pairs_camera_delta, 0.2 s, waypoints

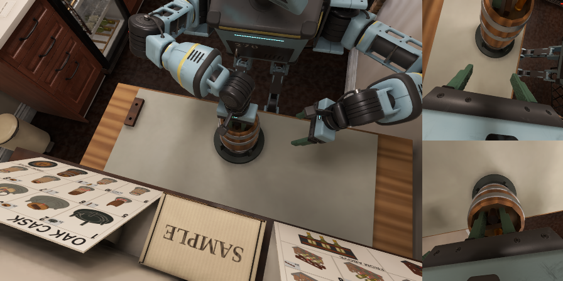R 87 -51 765, 11 35 93, -95 -23 20, 30. L 273 -35 722, -37 18 91, 26 -92 29, 84. Base. Camera 929, -11 -35 -93

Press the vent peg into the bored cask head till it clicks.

R: position x=-1 y=-2 z=-6 rotation rx=-0.1 ry=+0.0 rz=+0.0 | L: position x=+0 y=+0 z=+0 | base forward=+0 left=+0 turn_left=+0.0
